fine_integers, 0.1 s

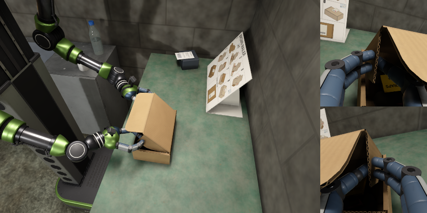R 430 -114 142, 97 15 -21, 12 -98 -14, 0, tips 0 -12 145, 12 5 144, -12 6 145. L 431 109 143, 96 -16 -21, -13 -98 14, 0, tips 0 10 144, 12 -7 145, -12 -9 145. Base. Camera 577 -500 804, -12 65 -75, 98 17 0
42971,-11355,14152,-23091,-80,-18384,30,0,-1208,14457,1152,475,14439,-1151,589,14507,43078,10892,14290,23058,-220,18388,30,0,982,14448,1151,-657,14505,-1152,-858,14458,0,0,0

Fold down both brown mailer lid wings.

43136,-11366,14257,-23152,-145,-18359,504,0,-1449,14452,1152,829,14429,-1151,937,14505,43167,10875,14227,23117,-284,18351,560,0,1272,14442,1151,-1011,14495,-1151,-1159,14458,1,10,3
